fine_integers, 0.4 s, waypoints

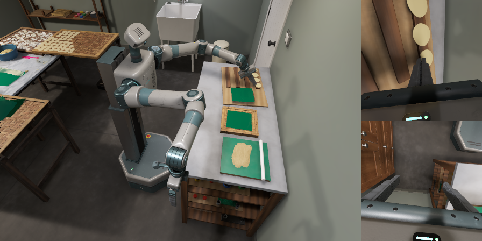R 496 -636 1049, 0 0 -100, 0 100 0, 128. L 836 488 899, 59 10 -80, 79 13 60, 2. Base. Camera 637 -1054 1971, -19 66 -72, 96 26 -1
49567,-63597,104947,-1,-31383,10,12800,83603,48777,89924,17064,20206,6746,165,0,0,0

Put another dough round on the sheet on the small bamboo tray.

49586,-63597,104935,0,-31393,5,12800,83536,48570,92759,17065,20202,6760,383,-5,-1,4
